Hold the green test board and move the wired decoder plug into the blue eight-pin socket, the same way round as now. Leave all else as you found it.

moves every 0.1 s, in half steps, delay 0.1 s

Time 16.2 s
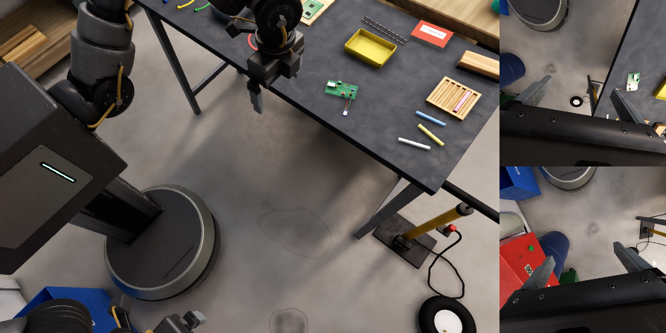C566 R454651229500600500567500575110e390560223 L502634352500600500566500575110e454547392

hold
L502500502500504498500
L506500504500510496500e502508512
L512502510498520492500e507522528
L517502517498530488500e512538546
L525504523499542482500e508540552
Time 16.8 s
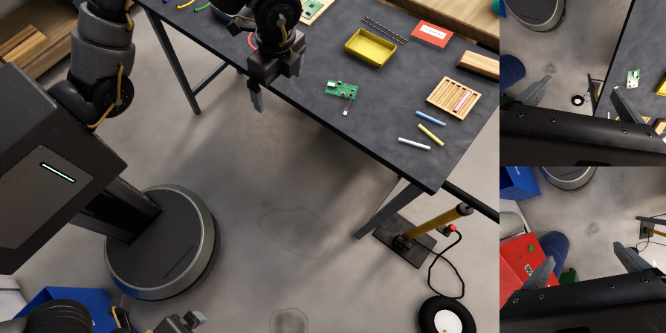C566 R454651229500600500567500575110e390560223 L504634353503600500572498569110e455551397

L533506529499554478489e496534552
L541510533501566472500
L545514540505574468490
L549520542507580462500
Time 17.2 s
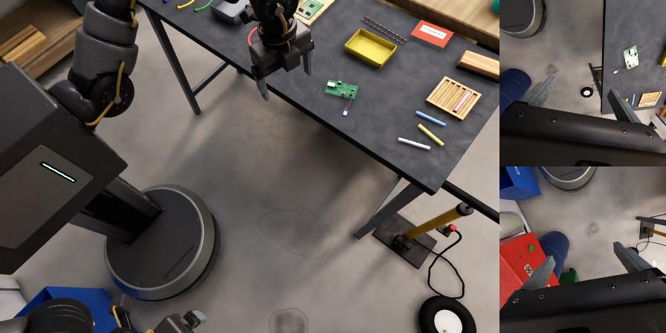C566 R454651229500600500567500575110e390560223 L510636359517598495591486538092e453557407

L551524544511582460490
L553528544515582458500
L551532544521578459490
L551538542525576457500
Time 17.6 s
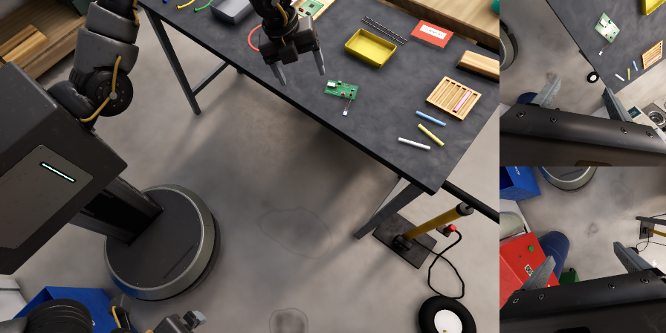C566 R454651229500600500567500575110e390560223 L520640367537592488591461486072e450568420

L549542542528574455491e476564555
L551546544532572451500e472564553
L548550546534570451500
L548556546540566449500
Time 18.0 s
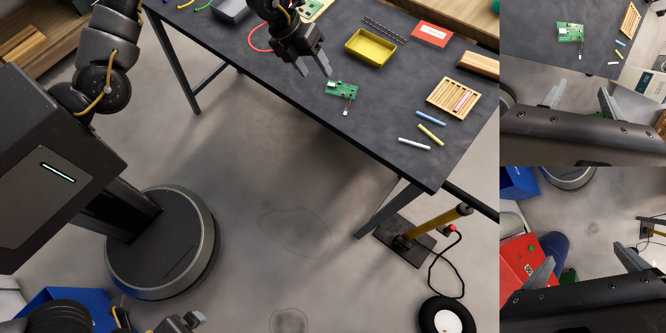C566 R454651229500600500567500575110e390560223 L529649375555581482559446439060e446580430

L549562544542564449500
L549568544546560448500
L548570546548556446500
L546570546548550448500
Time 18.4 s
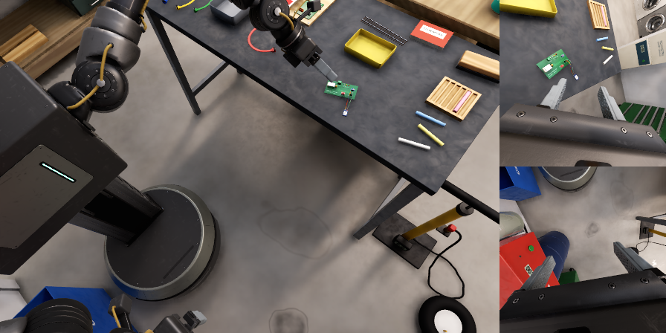C566 R454651229500600500567500575110e390560223 L538661383570567476510456411060e443592436

L541568541546544452500
L535560535541538457500
L527550527533530463500
L519536521525520473500
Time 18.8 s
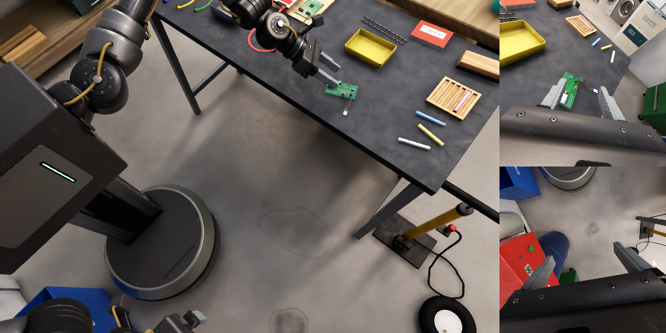C566 R454651229500600500567500575110e390560223 L546673390581552471475486404060e446601437

L512526514519512481500
L508514508510508488500
hold
hold
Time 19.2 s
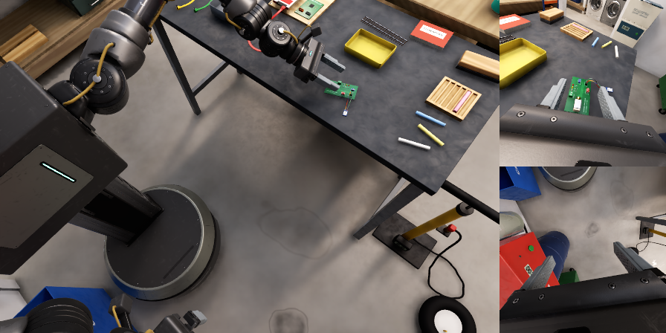C566 R454651229500600500567500575110e390560223 L548678393584545469466500406060e449604436

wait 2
L502504498
L508512496
L516522493
L522528489
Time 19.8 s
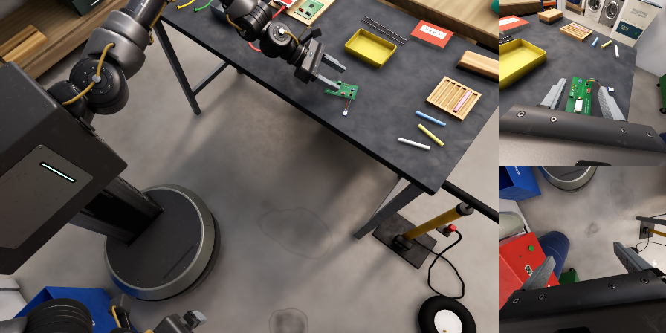C566 R454651229500600500567500575110e390560223 L549679393584545469466500406060e451605435

L524530487
L524528487
L524522489
L524512491
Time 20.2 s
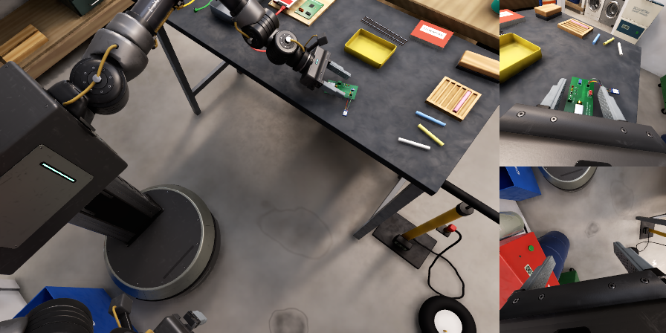C566 R454651229500600500567500575110e390560223 L554685390584545469466500406060e456610433

L520508491
L514506492
L508506496
hold
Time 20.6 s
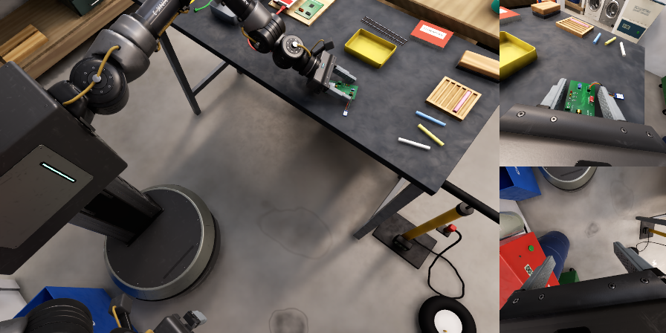C566 R454651229500600500567500575110e390560223 L558686389584545469466500406060e459611432

hold
hold
L500502500500500500460
L500502500500500500460
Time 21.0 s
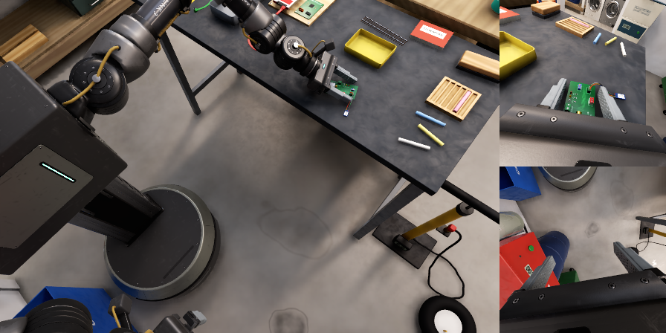C566 R454651229500600500567500575110e390560223 L558686389584545469466500406060e459612432

L500502500500500502460
L502502500500500502460
L502502500500500500490
L502502500500500500490
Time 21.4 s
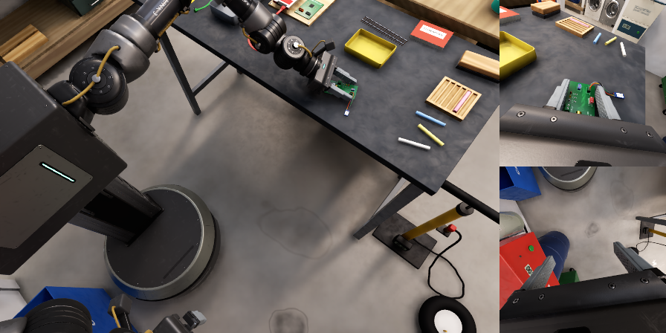C566 R454651229500600500567500575110e390560223 L558686389584545469466500406049e459612431

L502502498500500500490
hold
hold
L500502500
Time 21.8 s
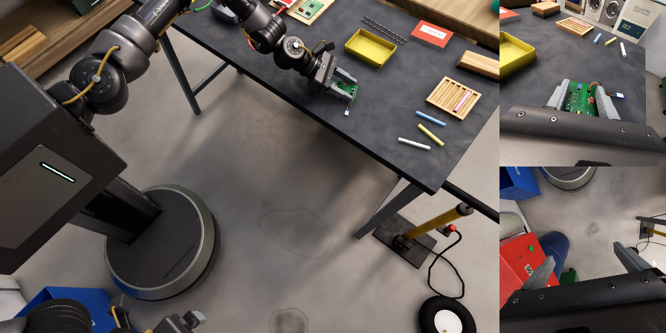C566 R454651229500600500567500575110e390560223 L558686389584545469466500406049e459612431

hold
hold
L500496498
L500490496
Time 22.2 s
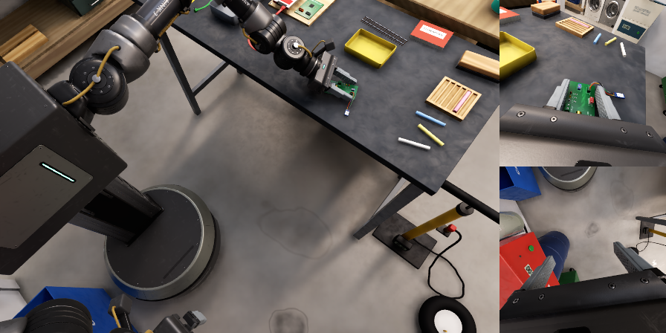C566 R454651229500600500567500575110e390560223 L558686389584545469466500406049e459612431

L498478492
L494464488
L491450478500502500500
L485440467
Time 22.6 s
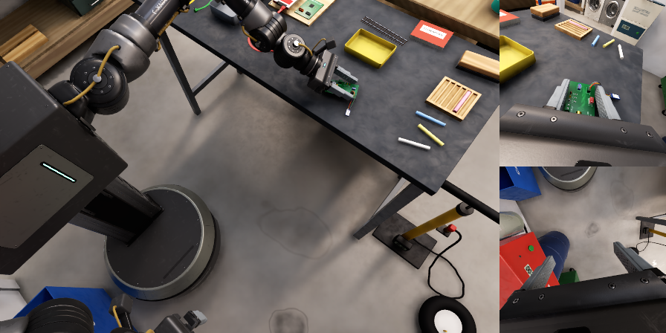C566 R454651229500600500567500575110e390560223 L558682387584545469465500406049e457609433

L480436451500506500500
L474442435500512500500e480488509
L465452417500520500500
L457464404500526500500
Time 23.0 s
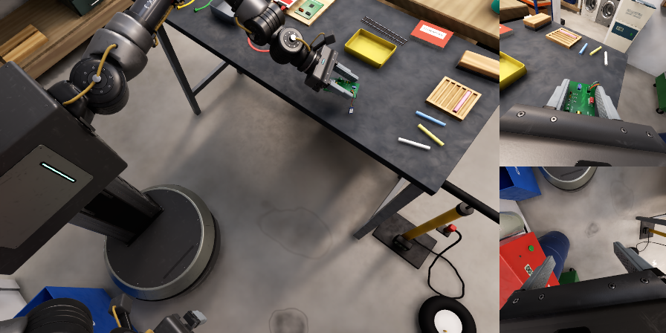C566 R454651229500600500567500575110e390560223 L554671377582545465461500408049e453606434

L448478392500534500500
R500500500500500500490 L444488386500540500500
R498500502 L438494382500542500500
R498500504500500500479 L434494380500542500500
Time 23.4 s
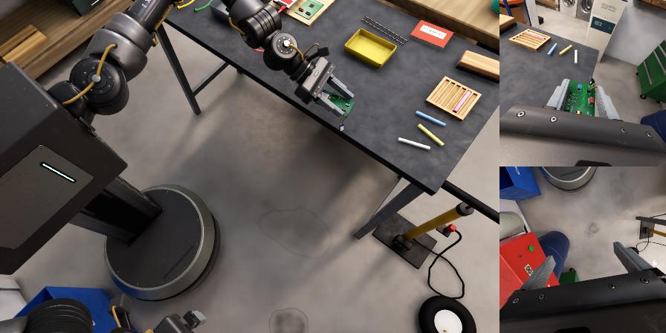C566 R454651229500600500567500575104e390560223 L544667357572545448442500419049e455606433

R496498508 L430494382500544500500
R496498514500500500488 L428494383500544500500e526522489
R493498520 L424494387500544502500
R491500526500500500488 L422494389500542502500
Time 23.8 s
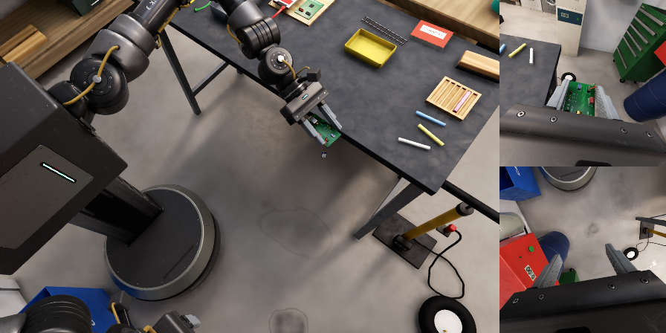C566 R453651231500600500567500575077e390560224 L531666335555545430421500438049e460610431

R491498530 L420494393500542500500
R489498532500500500488 L416494391498544500500
R489498532 L415494397498544500500
R489498534500500500488 L411494399500544500500
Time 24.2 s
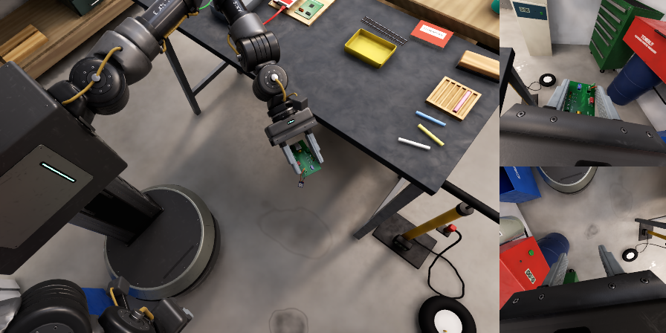C566 R451651236500600500567500575053e389558225 L516665314534545417407500462049e469615425

R491498534 L409496403500544500500
R491498534500500500488 L409494403500544500500
R489498534 L409494407500544500500
R489498534502500500489 L407494409500544500500
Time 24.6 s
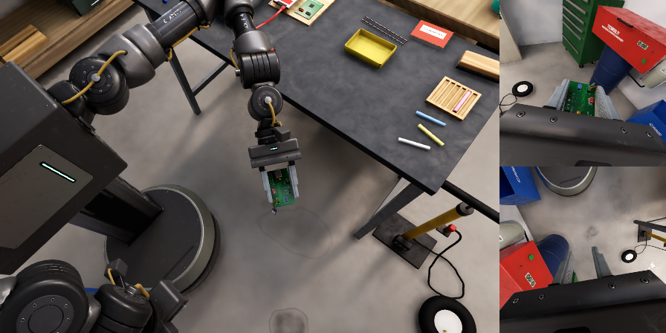C566 R449651243500600499567500575029e389557227 L499664296509545411401500490049e479622416

R489498534 L403494413500544500500
R489498532500500500494 L403494417500542500500e557536418
R489498532 L403494419500542500500e557528406
R489498532 L401494423500544500500e553530400
